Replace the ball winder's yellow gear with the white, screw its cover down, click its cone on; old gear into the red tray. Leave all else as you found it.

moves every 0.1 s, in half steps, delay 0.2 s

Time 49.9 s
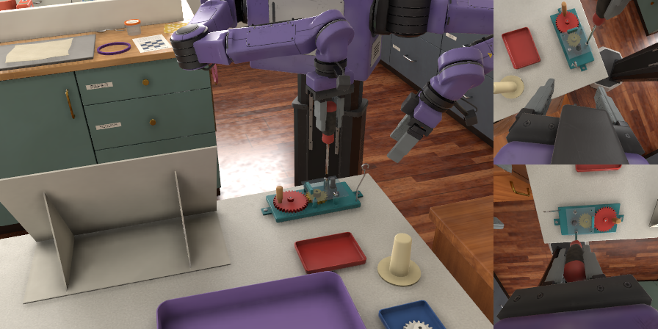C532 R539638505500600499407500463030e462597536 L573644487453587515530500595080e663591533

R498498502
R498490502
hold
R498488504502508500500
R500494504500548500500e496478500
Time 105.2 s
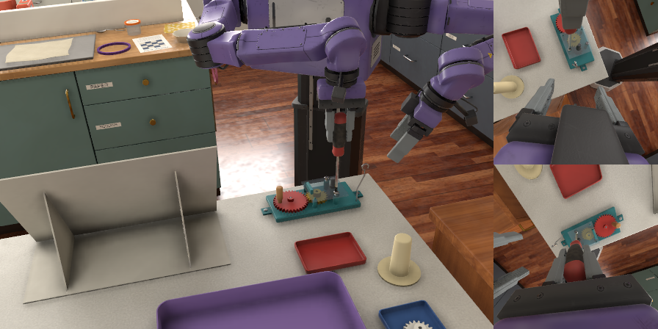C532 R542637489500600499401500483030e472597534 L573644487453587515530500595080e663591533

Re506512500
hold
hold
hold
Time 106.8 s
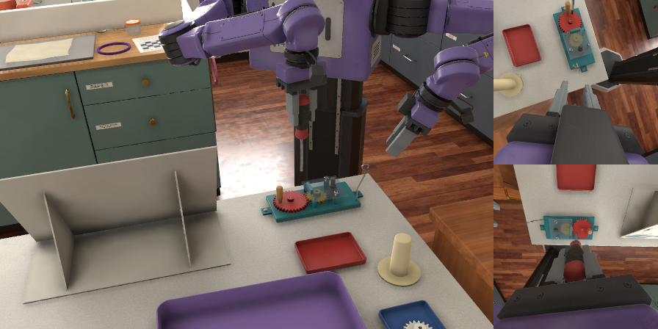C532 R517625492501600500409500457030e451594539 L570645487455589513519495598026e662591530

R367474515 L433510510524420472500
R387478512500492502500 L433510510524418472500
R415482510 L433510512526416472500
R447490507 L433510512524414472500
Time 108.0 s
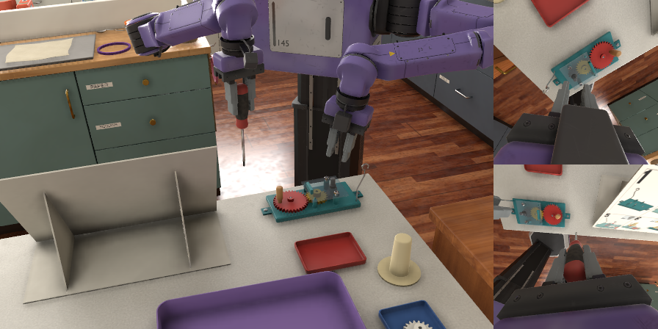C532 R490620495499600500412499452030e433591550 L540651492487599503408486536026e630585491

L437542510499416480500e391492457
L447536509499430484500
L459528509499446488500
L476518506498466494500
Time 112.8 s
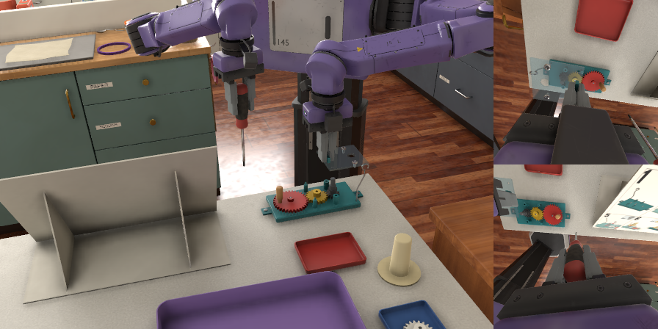C532 R490620495499600500412499452030e433591551 L538646481500600500403500477006e621577487

L567594424
L558620438
L552630445500500500500e516552505
L543624455e506552504
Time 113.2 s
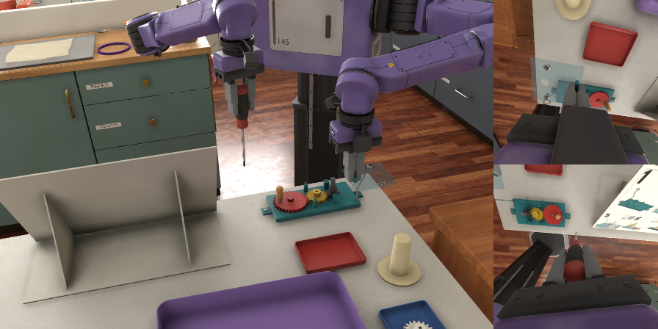C532 R490620495499600500412499452030e433591551 L549656468500600500403500477006e628583490

L534614464
L522592475
L511572489
L504552496
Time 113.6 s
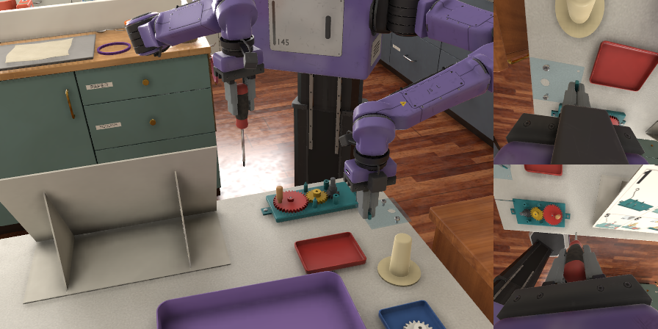C532 R490620494499600500412499452030e433591551 L555674462500600501403500477006e629590490

L500536500
L500528500
L500522500500500500518
L500516502
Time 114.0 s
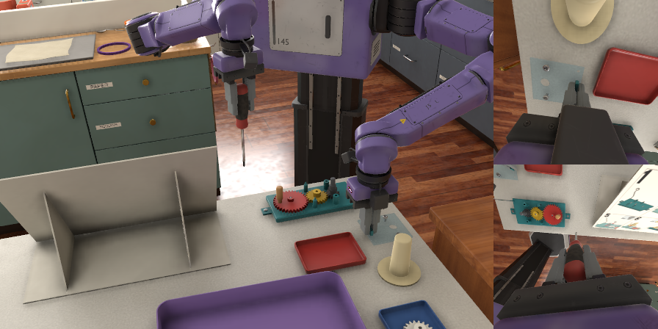C532 R490620495499600500412499452030e433591551 L556681461500600500403500477006e627593490

hold
hold
L500500500
hold
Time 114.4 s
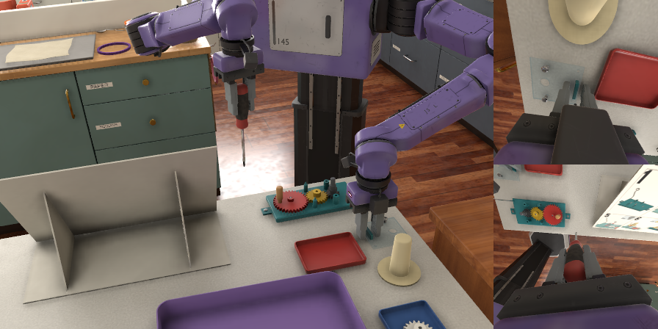C532 R490620495499600500412499452030e433591551 L556683461500600500403500477024e627593489

hold
L500474500
L498448506498502500504
L482420525492504499500e516474507
L465408548484508499500e512474505
L445408572476514498500
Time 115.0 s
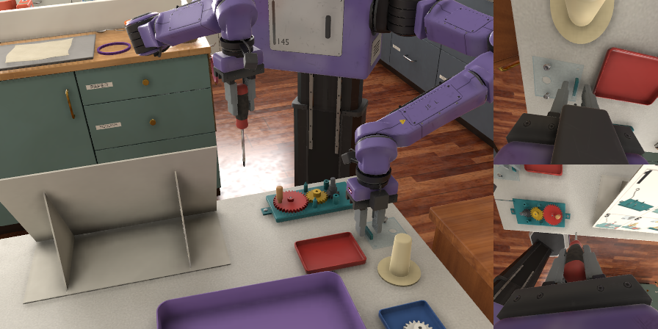C532 R490620494499600500412499452030e433591551 L555677462500600499402500478028e628591490

L432414588470518498500
L423434599466520496500
L419456607462520495500e420476465
L419484609462520495500e393482459
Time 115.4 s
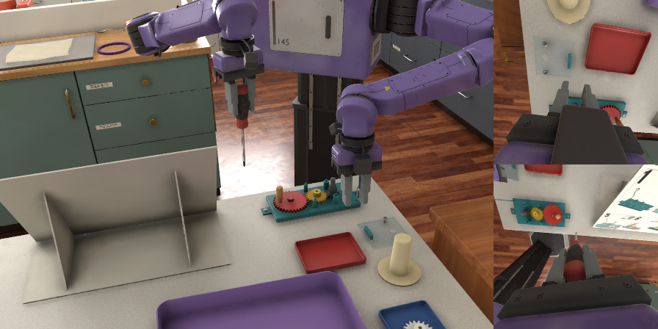C532 R490620495499600500412499452030e433591550 L546664474500599485401498486028e626586489

L423504605464520496500e376494460
L438520584472516496500
L458528559482510497500
L478526533
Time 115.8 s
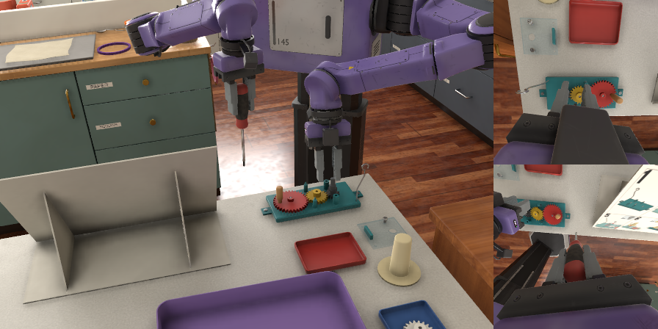C532 R490620495499600500412499452030e433591550 L534663489501594467400500497028e609584483

L491516515496502500500
hold
hold
hold
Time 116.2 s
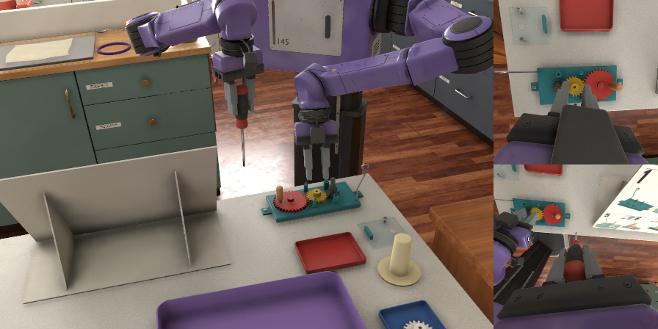C532 R490620495499600500412499452030e433591550 L532666493501593463400500498028e602585481

hold
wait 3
L500520498
L498540498
L498552498e490534499
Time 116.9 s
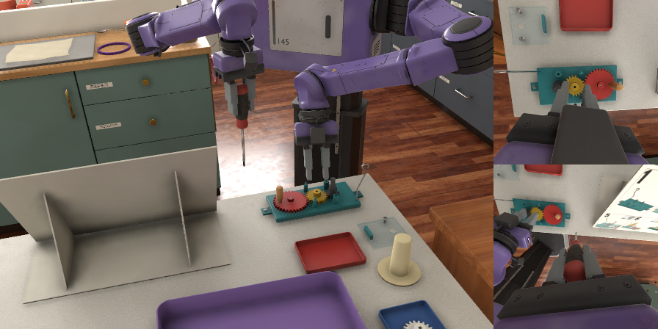C532 R490620495499600500412499452030e433591551 L532666494501593463400500499028e602586481

L498552500
L500544500
L502538502
L500526502
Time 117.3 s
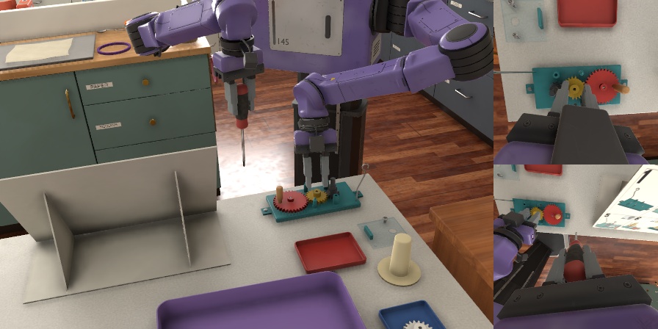C532 R490620495499600500412499452030e433591551 L531673493501593463400501499028e601590481

hold
hold
L500502500500500502472
hold
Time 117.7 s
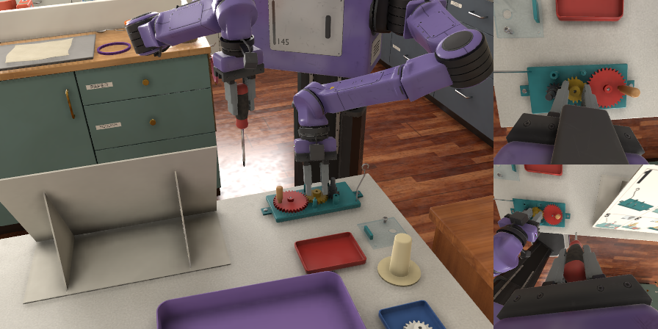C532 R490620495499600500412499452030e433591551 L531677493501593463400500499028e600592481

hold
L500500500
hold
hold
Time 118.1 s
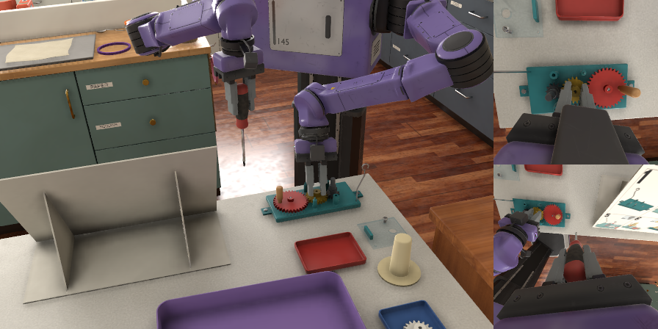C532 R490620495499600500412499452030e433591551 L531677493500593463400500499019e600592481

L500478500
L500452498e510476501
Re500502500 L499418488500506500500e526456502
L500402472500512500500e542448507
L498420438500528500500e563468512
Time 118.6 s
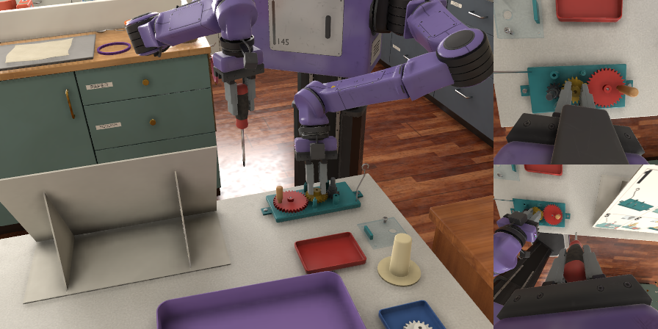C532 R490620494499600500412499452030e433591551 L531674493500593463400499499019e602589481

L498454404500542498500e573492517
L498488376500554498500
L499508362500560500500
L497516358498562502500
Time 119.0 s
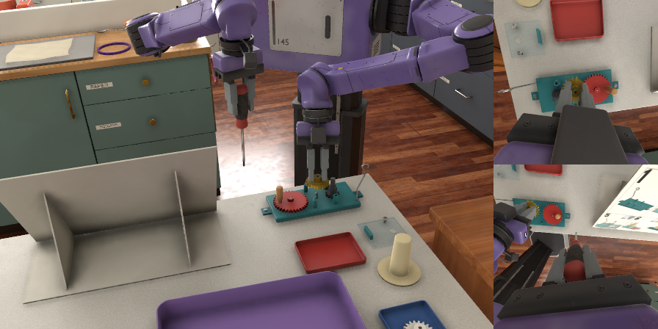C532 R490620495499600500412499452030e433592550 L531663484495593464401500513019e612586483

L497518360498564502500
L497518365498562502500
L498518374498558502500
L499516394498548502500e508518505
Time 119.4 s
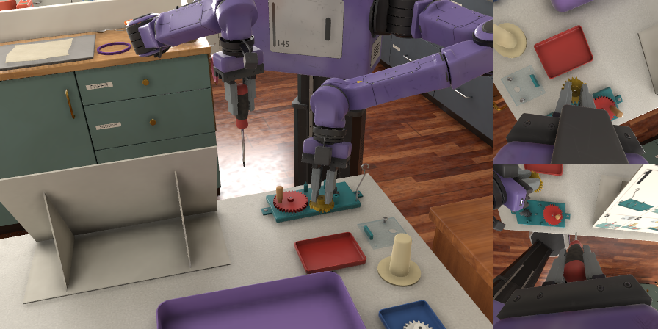C532 R490620495499600500412499452030e433592550 L530665463484593467410500544019e619588486

L499512418498538502500
L499506450
hold
hold
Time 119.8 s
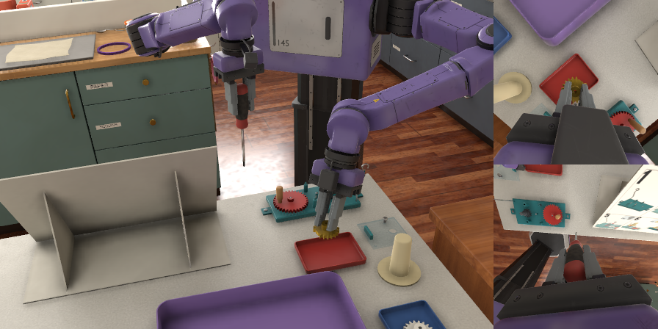C532 R490620494499600500412499452030e433592550 L530667447475593472424500565019e620590486

L500500500500502500500
L500500500
hold
hold
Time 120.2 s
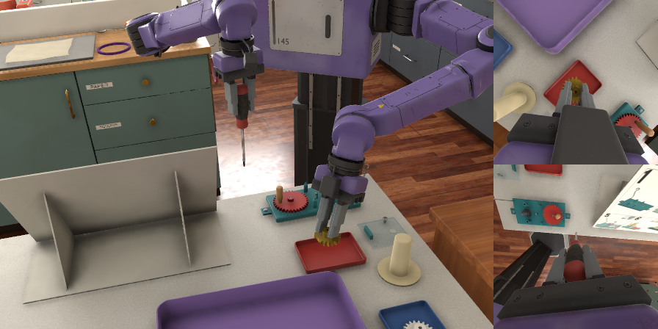C532 R490620495499600500412499452030e433592550 L530667445474593472426500568019e620590486

L500518502
L498536502
L500554502
L500558500
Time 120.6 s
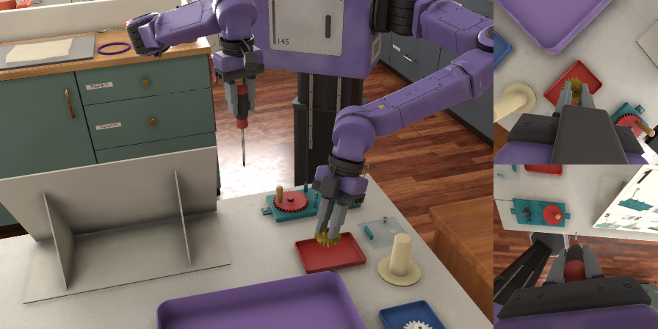C532 R490620495499600500412499452030e433592550 L530669445474593472427500568019e620591486

L502550500
L500538502
L500526502
L500520502500500498513
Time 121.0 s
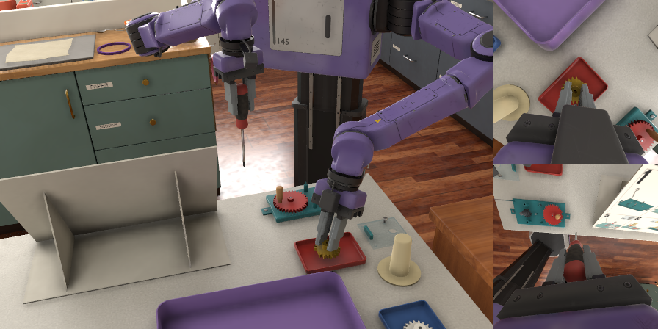C532 R490620494499600500412499452030e433592550 L530677445474593473426500568019e618594485

hold
hold
hold
hold
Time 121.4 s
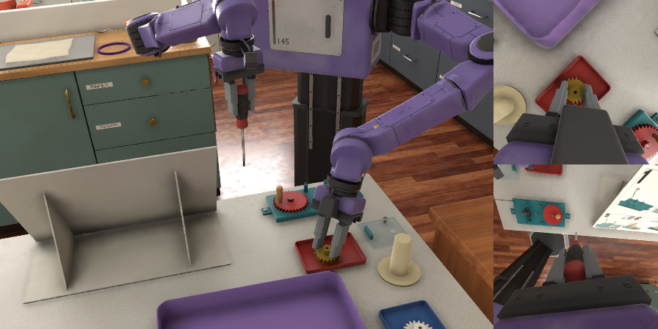C532 R490620495499600500412499452030e433592550 L530680445475593473426500568032e617595485

hold
L500478500e510496503
L502454494500498500500e518490505
L516428471500494500500e522476505
L534418446500488500500e526470508
L550418417500484500500e524472508
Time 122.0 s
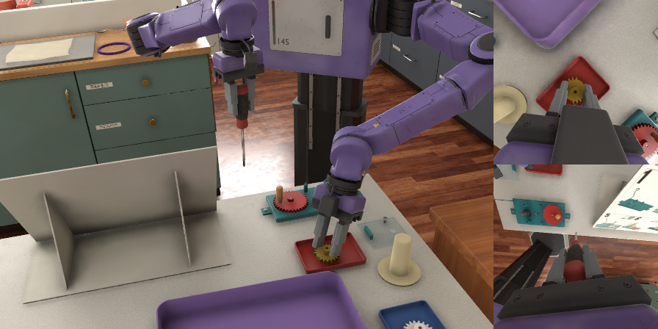C532 R490620494499600500412499452030e433592550 L531676445475593472426500567032e618594486

L561428400502480500500
L566450388502480500500
L570470380500478500500
L572492377500476500500
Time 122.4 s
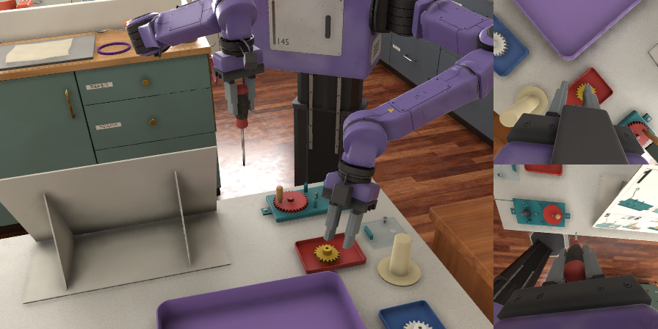C532 R490620495499600500412499452030e433592550 L538664433477593471421500561032e621589487

L575508375500476500500
L575518375498476500500e469520490
L575522375498476500500e455528485
L572520379498476500500e445530484
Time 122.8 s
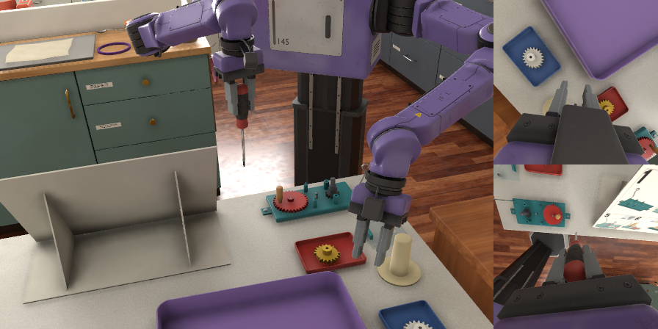C532 R490620495499600500412499452030e433592550 L549663414481593469414499551032e618590485

L568520386498478500500e435532484
L556516408498482500500
L543514431498486500500
L527508460
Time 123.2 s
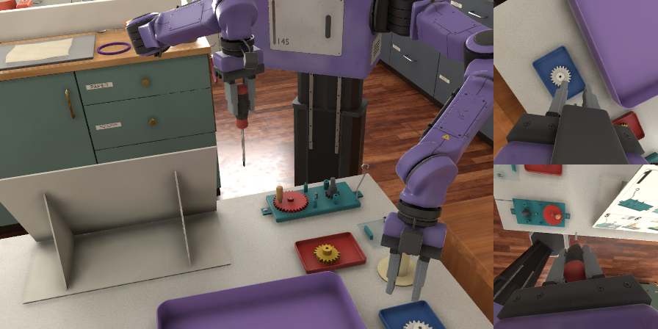C532 R490620495499600500412499452030e433592550 L560666396485593467409499541032e609595483

L513504479
hold
hold
hold
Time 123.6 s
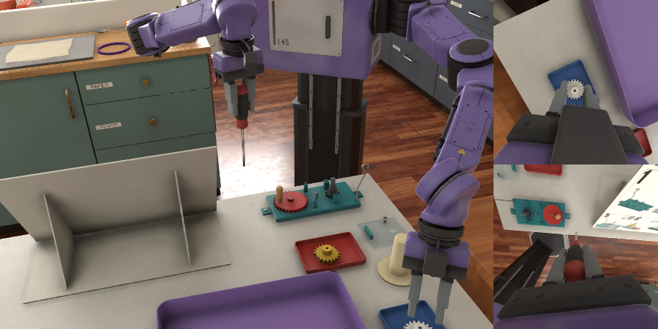C532 R490620494499600500412499452030e433592550 L564667389486593466407500536032e605596482

hold
L499518512498490500500
L499536520498484500500
L499552522498484500500
L501558514
